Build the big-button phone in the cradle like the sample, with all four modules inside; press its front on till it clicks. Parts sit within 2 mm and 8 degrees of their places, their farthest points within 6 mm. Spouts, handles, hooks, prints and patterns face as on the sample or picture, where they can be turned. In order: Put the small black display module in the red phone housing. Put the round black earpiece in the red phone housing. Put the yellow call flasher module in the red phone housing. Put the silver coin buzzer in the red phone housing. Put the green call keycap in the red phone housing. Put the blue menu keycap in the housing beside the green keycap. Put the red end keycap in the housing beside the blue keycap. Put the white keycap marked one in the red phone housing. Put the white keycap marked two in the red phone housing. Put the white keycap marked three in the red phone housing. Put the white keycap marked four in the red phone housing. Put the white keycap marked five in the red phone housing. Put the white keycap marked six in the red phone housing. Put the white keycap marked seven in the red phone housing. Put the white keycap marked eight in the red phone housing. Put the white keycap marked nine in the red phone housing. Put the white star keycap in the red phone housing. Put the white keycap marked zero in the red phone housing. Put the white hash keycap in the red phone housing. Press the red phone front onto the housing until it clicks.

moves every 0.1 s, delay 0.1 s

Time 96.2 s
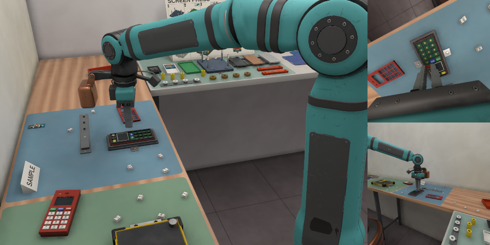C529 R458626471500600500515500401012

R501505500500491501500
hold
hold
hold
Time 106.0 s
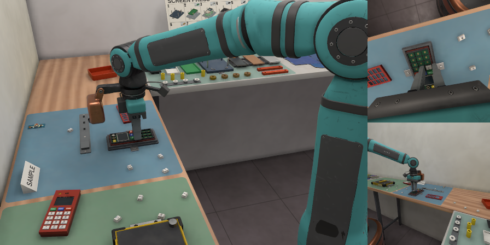C529 R464631464500600500526500403019

R501493500
R501487498500499501500
R504476493500496501503
R508468486500492500500
R516468474500487500500
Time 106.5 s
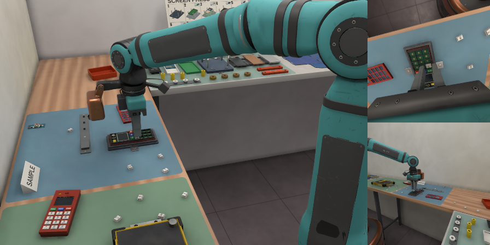C529 R465626463500600500529500404022

R523475463500484500500
R528486454500483500500
R531493449500482500500
R531498448500482500500
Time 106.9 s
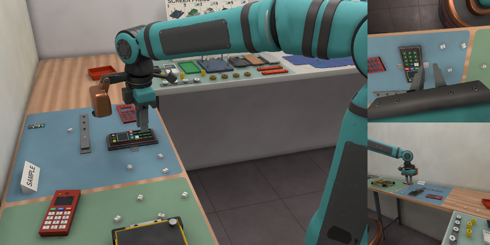C529 R472618450500600500546500411022

R532499448500482500500
R532499448500483500500
R532499448499483500500
R532499448499483500500
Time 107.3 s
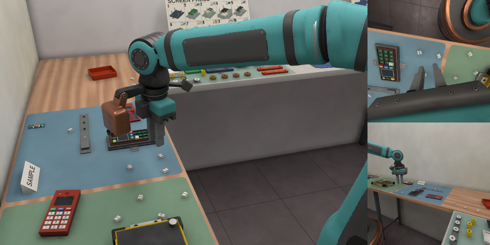C529 R483618432500600501565501424022

R532500449499482500500
R531505451500482500500
R528511455500482500500
R521522465499483500500
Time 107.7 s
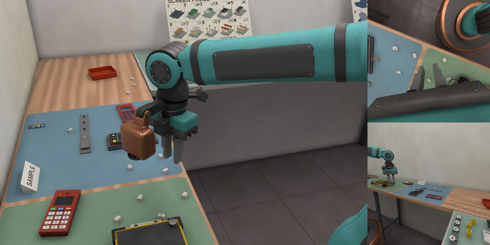C529 R494619414500600501580501440022

R514530477499483499500
R507530489499486499500
R503523496499489500500
R501512499
